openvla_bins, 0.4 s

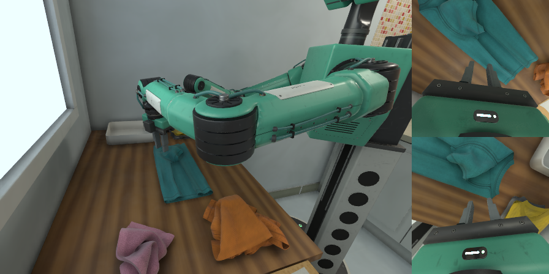R -87 -32 898, -18 92 34, -77 -35 53, 32. L -160 34 712, 3 88 48, 77 28 -56, 30. Base. Camera 1227, 8 -91 -41

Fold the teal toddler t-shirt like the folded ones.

126 128 138 116 178 155 82 109 117 165 129 182 150 79 128 128 128
